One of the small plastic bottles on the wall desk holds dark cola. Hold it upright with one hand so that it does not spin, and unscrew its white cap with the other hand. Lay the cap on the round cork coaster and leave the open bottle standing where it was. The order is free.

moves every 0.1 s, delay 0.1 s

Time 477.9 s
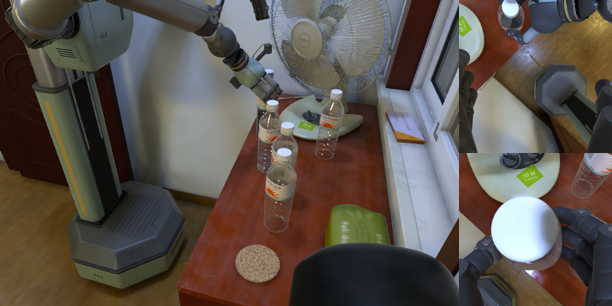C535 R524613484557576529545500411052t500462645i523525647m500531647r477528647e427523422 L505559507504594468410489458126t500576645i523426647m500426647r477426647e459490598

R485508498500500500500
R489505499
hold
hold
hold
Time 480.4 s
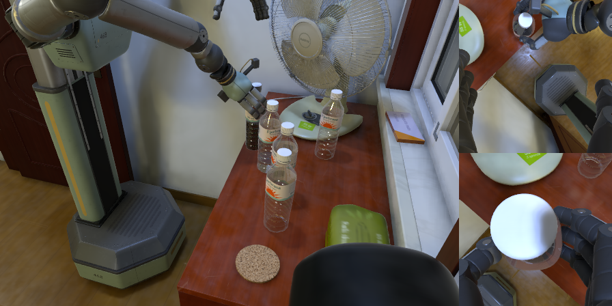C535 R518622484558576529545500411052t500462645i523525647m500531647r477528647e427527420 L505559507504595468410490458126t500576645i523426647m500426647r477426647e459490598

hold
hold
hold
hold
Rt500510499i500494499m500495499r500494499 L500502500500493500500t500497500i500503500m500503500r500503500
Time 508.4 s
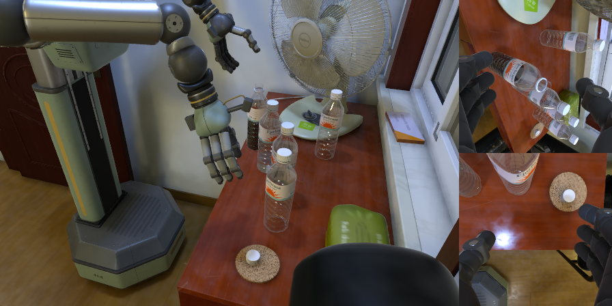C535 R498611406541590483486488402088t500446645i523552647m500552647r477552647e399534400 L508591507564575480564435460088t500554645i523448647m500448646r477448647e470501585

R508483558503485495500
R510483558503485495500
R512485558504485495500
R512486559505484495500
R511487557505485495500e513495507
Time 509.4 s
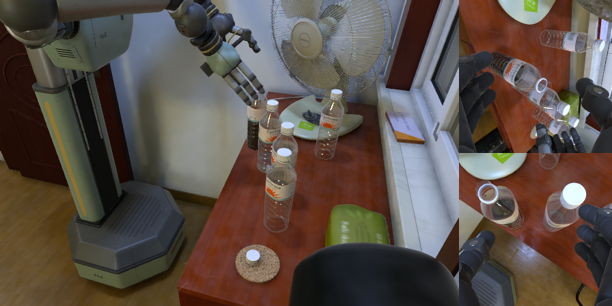C535 R509595469556579523540499408088t500446645i523552647m500552647r477552647e411530407 L508591507564575480564435460088t500554645i523448647m500448646r477448647e470501585

R498494530502492497500
R498495520502495498500
R499497510
R499499503
R499499501
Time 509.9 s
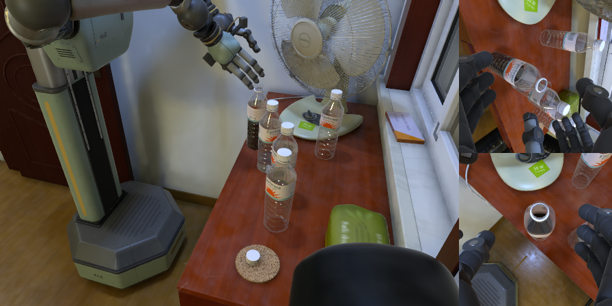C535 R508593481556577532549500413088t500446645i523552647m500552647r477552647e413530408 L508591507564575480564435460088t500554645i523448647m500448646r477448647e470501585

hold
hold
hold
hold
R499498501
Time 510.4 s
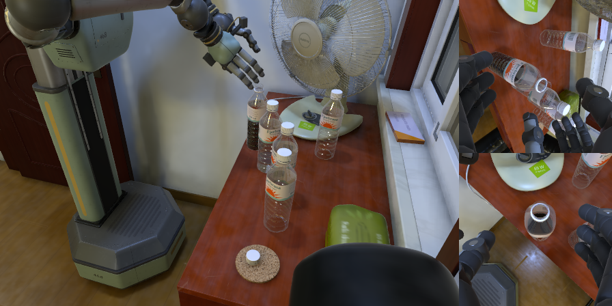C535 R508593481556576532549501413088t500446645i523552647m500552647r477552647e413530408 L508591507564575480564435460088t500554645i523448647m500448646r477448647e470501585

hold
hold
hold
R501505502t500503500i500498500m500497500r500497500
R503512502t500505500i500496500m500496500r500496500
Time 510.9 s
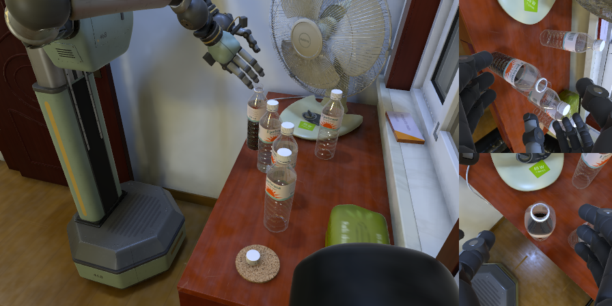C535 R508593481556576532549501413088t500446645i523552647m500552647r477552647e413530408 L508591507564575480564435460088t500554645i523448647m500448646r477448647e470501585

R507522503m500496500r500496500
R510528503t500502500i500499500m500499500r500499500e513512504
R511533505500501500500t500513499i500494500m500494500r500494500e515514505
R512532506t500500499i500498500m500498500r500499500e517515507
R511529506499501499500t500503500i500497500m500497500r500497500
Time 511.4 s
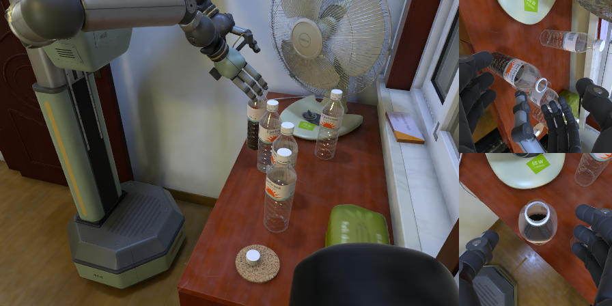C535 R513607482556577532548501412074t500455645i523546647m500546647r477546647e420537411 L508591507564575480564435460088t500554645i523448647m500448646r477448647e470501585

R510526506t500496500i500501500m500501500r500501500
R508521505500501500500
R507516504
R505511504
R503507503
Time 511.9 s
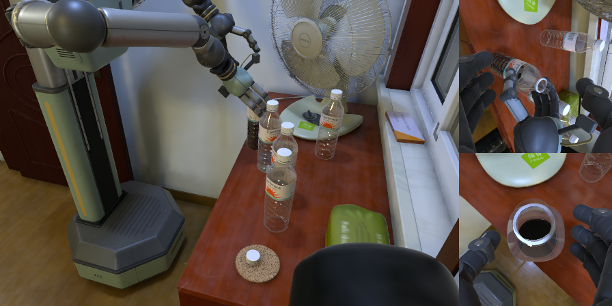C535 R519620484556577530547500412077t500452645i523546647m500546647r477546647e426542414 L508591507564575480564435460088t500554645i523448647m500448646r477448647e470501585

R501503502
hold
hold
hold
Rt500504500i500497500m500497500r500497500
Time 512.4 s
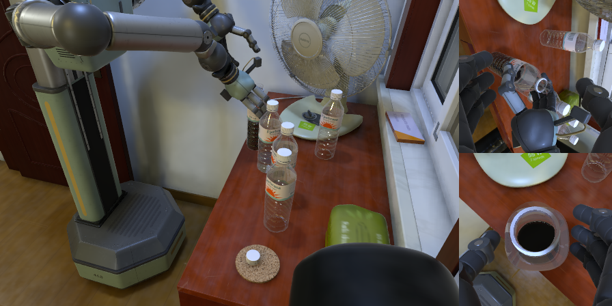C535 R519621485557577530547500412077t500452645i523547647m500546647r477546647e427543414 L508591507564575480564435460088t500554645i523448647m500448646r477448647e470501585

Rt500505500i500496500m500496500r500496500
Ri500496500m500496500r500496500
Rt500504500i500495500m500495500r500495500
Rt500504500i500495500m500495500r500495500
Rt500504500i500495500m500495500r500495500
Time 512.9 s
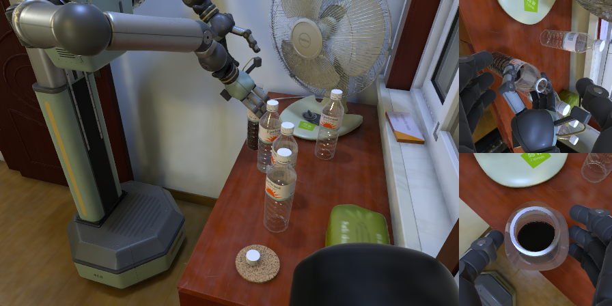C535 R519621485557577530547500412067t500457645i523541647m500541647r477541647e427543414 L508591507564575480564435460088t500554645i523448647m500448646r477448647e470501585

Rt500505500i500495500m500495500r500495500
Rt500505500i500495500m500495500r500495500
Rt500505500i500495500m500500499r500495500
Rt500500499i500495500r500495500
Rt500499500i500495500m500501500r500499500
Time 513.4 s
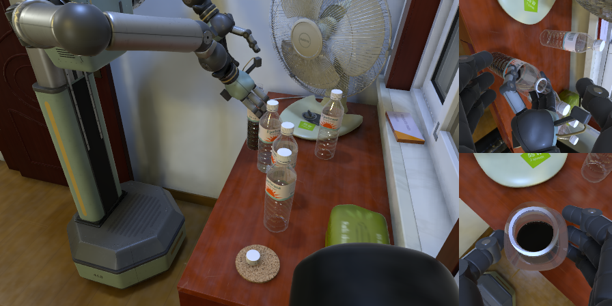C535 R519621485557577530547500412059t500462645i523534647m500538647r477535647e426543414 L508591507564575480564435460088t500554645i523448647m500448646r477448647e470501585

Ri500494500
Ri500494499
Ri500499500
Rt500508499i500498499m500496499r500496499
Rt500515498i500494499m500493499r500492499
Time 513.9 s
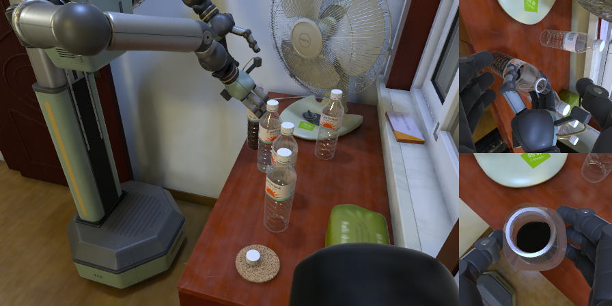C535 R519621485557577530547500412061t500460645i523530647m500539647r477535647e426543414 L508591507564575480564435460088t500554645i523448647m500448646r477448647e470501585

Rt500519496i500491498m500491499r500490498
Ri500491498r500490498
Rt500518496i500489498m500490499r500488498
Ri500488498m500490499r500487498
R498495500
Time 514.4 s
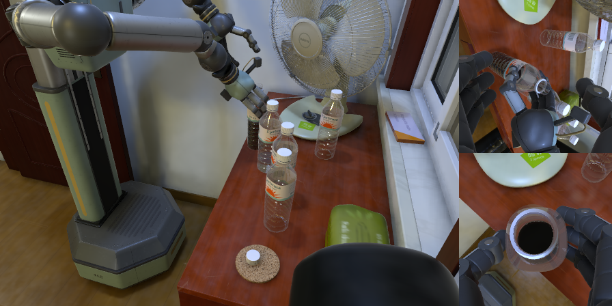C535 R519621485557577530547500412053t500465644i523528646m500535646r477533647e427543414 L508591507564575480564435460088t500554645i523448647m500448646r477448647e470501585

R498488500500501499500r500489498
R503483500
R510483501
R518483502
R527482502
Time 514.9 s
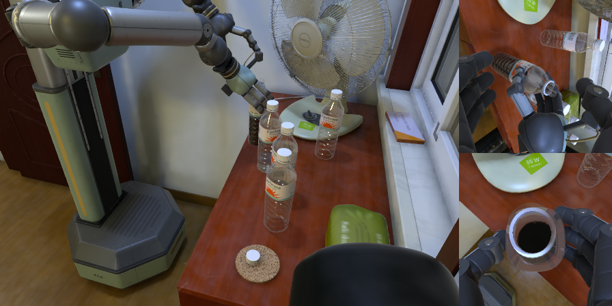C535 R522616485557576530546500411051t500465644i523527647m500534646r477531647e428540416 L507591507564575480564435460088t500554645i523448647m500448646r477448647e470501585

R533479497500499500500
R535477489
R533477478499499500500
R527481467e505492508
R522486458500499500500e502489506
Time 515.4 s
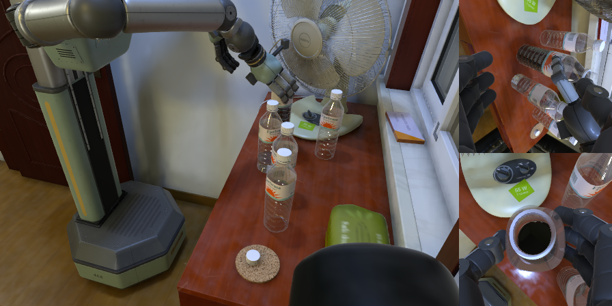C535 R540605478556577531548500412051t500465644i523527647m500534646r477531647e433536423 L508591507564575480564435460088t500554645i523448647m500448646r477448647e470501585

R519489455e501491505
R517492455500499499500e504493507
R517494454
R516496454
R514501455
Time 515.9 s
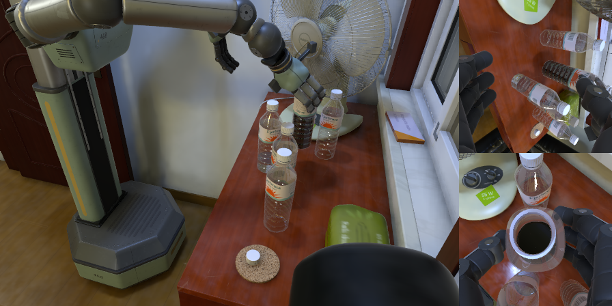C535 R552601453556576532549500413051t500465644i523527647m500534646r477531647e434534425 L508591507564575480564435460088t500554645i523448647m500448646r477448647e470501585

R513505455499499500500
R512508454
R509510460
R505514465500500499500
R502516473
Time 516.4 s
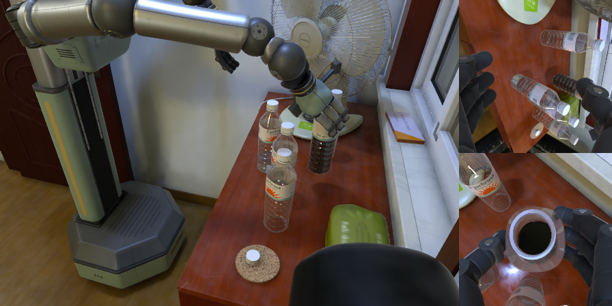C535 R559607429556577532551500414051t500465644i523527647m500534646r477531647e442542431 L508591507564575480564435460088t500554645i523448647m500448646r477448647e470501585

R499518481500500500500
R498516491
R497514495
R497509498e503512503
Re503507503
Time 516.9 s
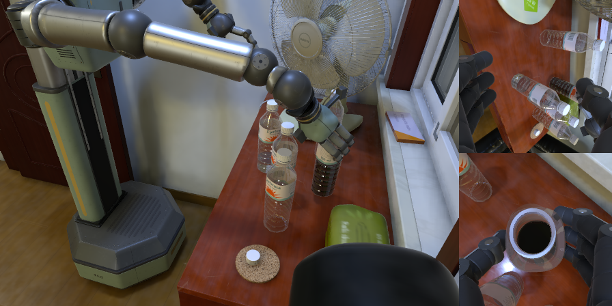C535 R559616420555576533551500414051t500465644i523527647m500534646r477531647e444552434 L508591507564575480564435460088t500554645i523448647m500448646r477448647e470501585

hold
hold
hold
hold
R497498502
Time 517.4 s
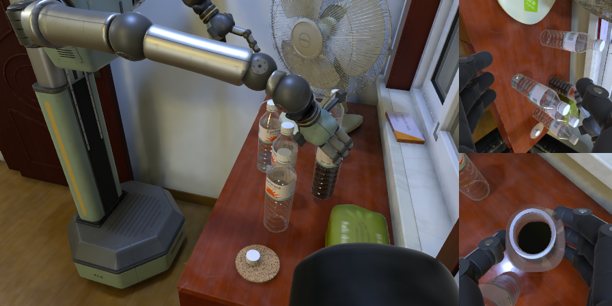C535 R559617420556576533551500414051t500465644i523527647m500534646r477531647e444552434 L508591507564575480564435460088t500554645i523448647m500448646r477448647e470501585

R496497503
R495497503
hold
hold
hold
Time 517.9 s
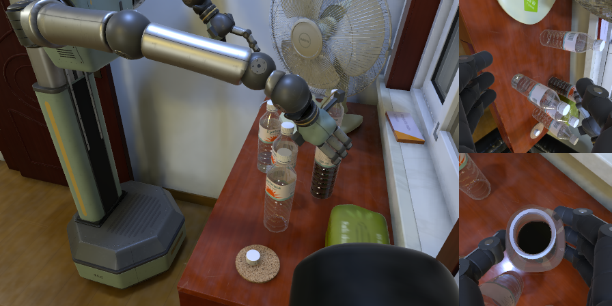C535 R559617421556576533551500414051t500465644i523527647m500534646r477531647e443551432 L508591507564575480564435460088t500554645i523448647m500448646r477448647e470501585

R498498502
R498500502
R498502502
R497502502
R497502502
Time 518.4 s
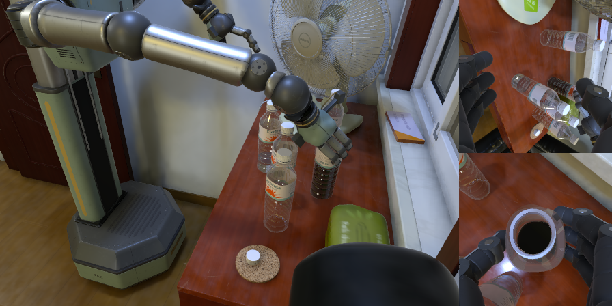C535 R559618421556576533551500414051t500465644i523527647m500534646r477531647e444552433 L508591507564575480564435460088t500554645i523448647m500448646r477448647e470501585

R497502501
R498502501
R498502502
R498502502
R497502502
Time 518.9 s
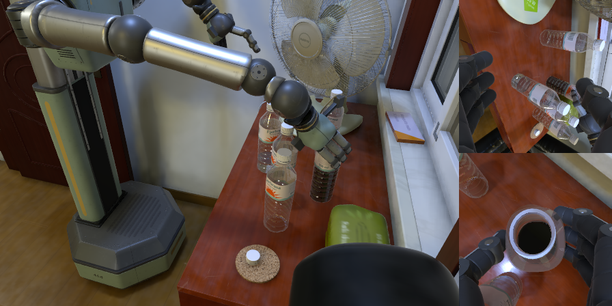C535 R559621421555577533551500414051t500465644i523527647m500534646r477531647e444554433 L508591507564575480564435460088t500554645i523448647m500448646r477448647e470501585

R497502502
R497502501
R497503501
R497498502
hold
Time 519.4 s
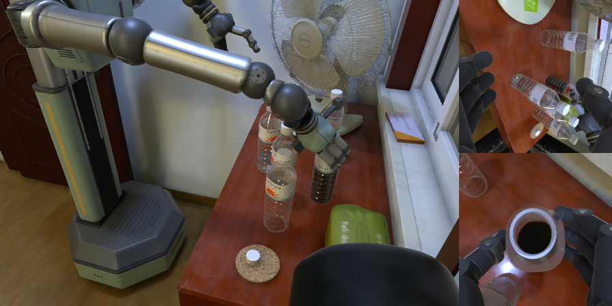C535 R559621421556576533551499414051t500465644i523527647m500534646r477531647e444554433 L507591507564574480564434460088t500554645i523448647m500448646r477448647e470501585

R498498501
hold
hold
hold
R498498502500499500500t500511498i500494498m500495499r500494499
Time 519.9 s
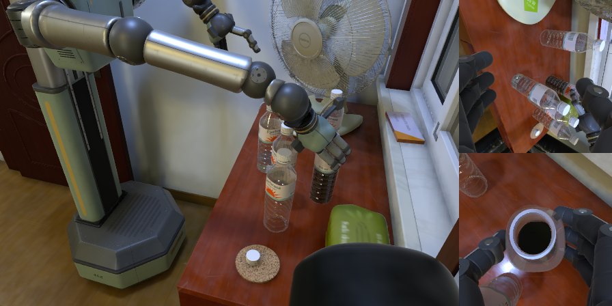C535 R559621421556576533551500414051t500465644i523527647m500534646r477531647e444554433 L508591507564575480564435460088t500554645i523448647m500448646r477448647e470501585

Rt500503500i500499500m500499500r500499500
R497497502t500499500i500501500m500501500r500501500
hold
R497498502t500500499i500501500m500501500r500501500
Rt500500499
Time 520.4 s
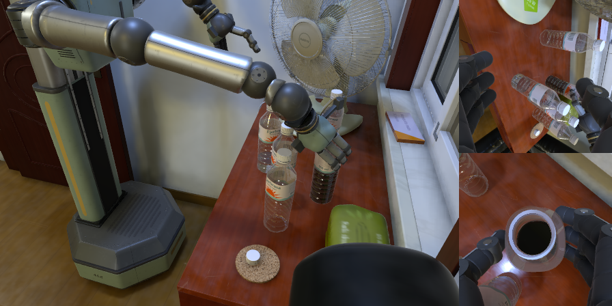C535 R559621421555577533552500415056t500462645i523529647m500536647r477533647e445555434 L508591507564575480564435460088t500554645i523448647m500448646r477448647e470501585

Rt500498500i500504500m500503500r500503500
Rt500493501i500511500m500507500r500508500
Rt500489500i500517499m500510500r500512499
R497497502t500488500i500517499m500511500r500512499
R497492501t500488500i500514500m500511500r500511500
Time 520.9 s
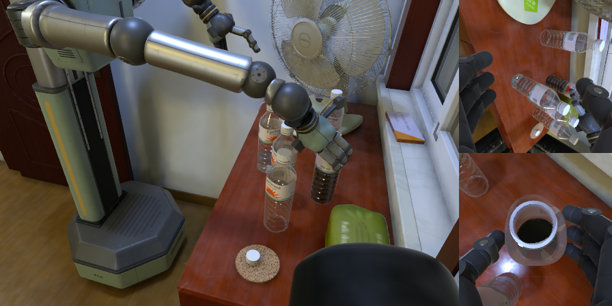C535 R559621421555576533552500415072t500455645i523541647m500544647r477543647e444554434 L508591507564575480564435460088t500554645i523448647m500448646r477448647e470501585

R497485501t500492500i500508500
R495475500t500497500m500503500
R493466499
R489455497
R486448496
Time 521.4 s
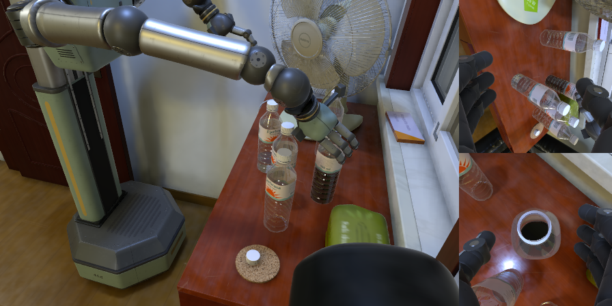C535 R557609420555576533552500415088t500447645i523552647m500552647r477551647e441543430 L508591507564575480564435460088t500554645i523448647m500448646r477448647e470501585

R482445497
R481445504
R485458519
R490473532
R495485533
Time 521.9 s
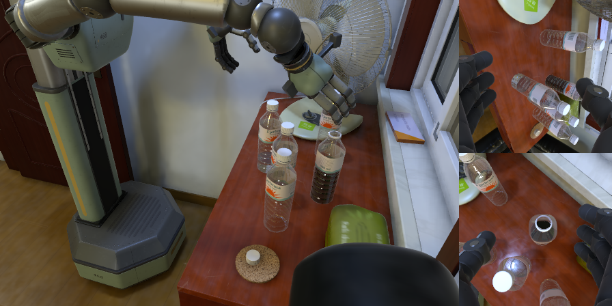C535 R550583424556576534552500414088t500447645i523552647m500552647r477551647e430524426 L507591507564574480564434460088t500554645i523448647m500448646r477448647e470501585

R498491525
R499496514
R499498505
hold
hold
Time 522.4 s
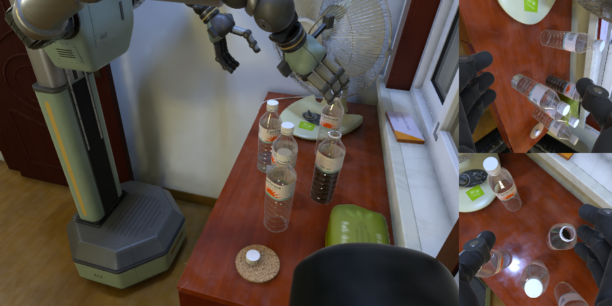C535 R549580432555576533552500414088t500447645i523552647m500552647r477551647e429521426 L508591507564575480564435460088t500554645i523448647m500448646r477448647e470501585

hold
hold
hold
R500499501
hold
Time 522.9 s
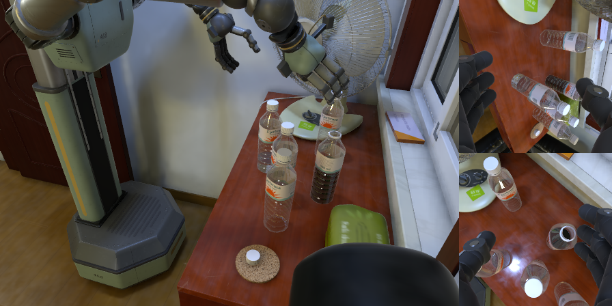C535 R549580432555576534552500415088t500447645i523552647m500552647r477551647e430521426 L508591507564575480564435460088t500554645i523448647m500448646r477448647e470501585

hold
R499499501
hold
hold
hold
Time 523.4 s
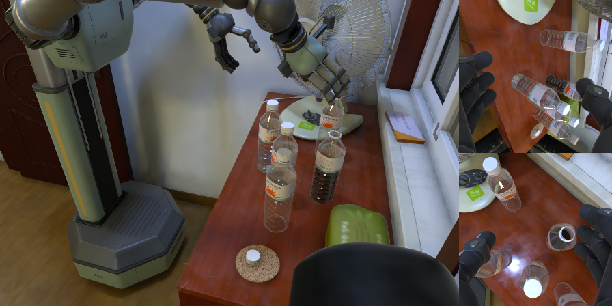C535 R550580432555576534552500415088t500447645i523552647m500552647r477551647e430521427 L508591507564575480564435460088t500554645i523448647m500448646r477448647e470501585

hold
hold
hold
hold
hold
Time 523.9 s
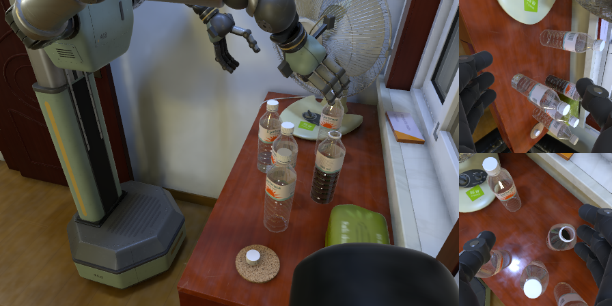C535 R550580432555576534552500415088t500447645i523552647m500552647r477551647e430521427 L508591507564575480564435460088t500554645i523448647m500448646r477448647e470501585

hold
hold
hold
hold
hold
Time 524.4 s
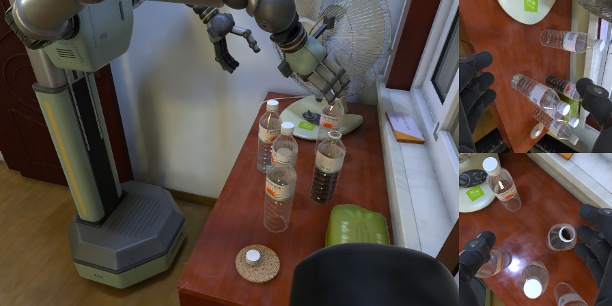C535 R550580432555576534552500415088t500447645i523552647m500552647r477551647e430521427 L508591507564575480564435460088t500554645i523448647m500448646r477448647e470501585

done
